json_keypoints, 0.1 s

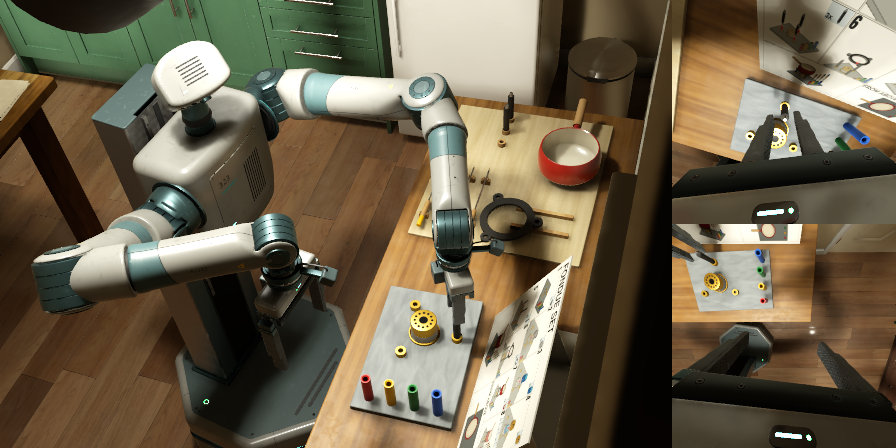R 502 -345 339, 0 0 -100, 0 -100 0, 128. L 671 -45 123, 0 0 -100, 62 -79 0, 36. Base. Camera 1125 -1001 1588, -41 54 -74, 87 48 -13
{"right": {"points": [502.0, -344.9, 459.3, 501.6, -270.8, 339.4, 501.7, -418.8, 339.3]}, "left": {"points": [670.7, -44.7, 242.6, 688.0, -67.3, 122.6, 653.2, -22.9, 122.5]}, "base": [0.0, 0.0, 0.000]}

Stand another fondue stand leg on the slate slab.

{"right": {"points": [501.8, -345.0, 459.4, 501.5, -270.9, 339.5, 501.6, -418.9, 339.3]}, "left": {"points": [663.8, -13.6, 303.6, 681.1, -36.3, 183.7, 646.4, 8.2, 183.6]}, "base": [-0.1, 0.0, 0.000]}
